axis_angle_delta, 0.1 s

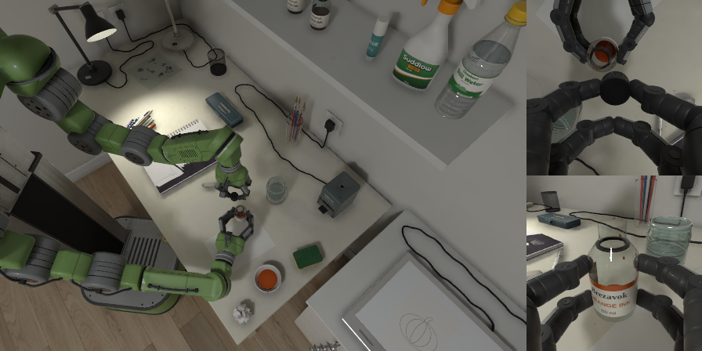R 579 62 84, 15 98 -15, 99 -15 -1, 34, tips 18 -25 145, 18 25 146, -18 25 145, -18 -25 146. L 566 102 185, 3 -3 -100, -99 14 -3, 19, tips 18 18 145, 18 -17 145, -18 -5 141, -18 5 141. Camera 707 -339 1081, -6 49 -87, 99 10 -1

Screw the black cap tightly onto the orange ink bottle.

right position: 0.0 0.0 0.0; gripper: 2.0; thumb: 0.0 3.4 -1.6; index: 0.0 -4.7 -2.7; middle: 0.0 -4.7 -2.7; ring: 0.0 4.7 -2.7
left position: 0.9 -1.6 -0.6; rotation: 0.07 0.07 1.00 16.1; gripper: 0.4; thumb: 0.0 -3.3 -1.9; index: 0.0 4.5 -3.0; middle: 0.0 3.1 -2.2; ring: 0.0 -3.1 -2.2
